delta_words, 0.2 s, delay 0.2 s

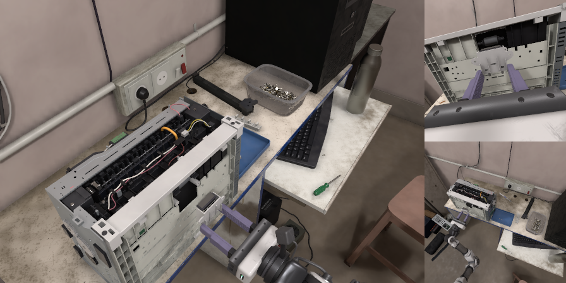R 1 606 394, -77 -9 64, 64 -2 77, 49. Camera 1521, -1 70 71, 100 1 0

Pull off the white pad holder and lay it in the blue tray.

R right 32 up 84 away 2 tipnear 2 cw 7 tipleft 8 close 10
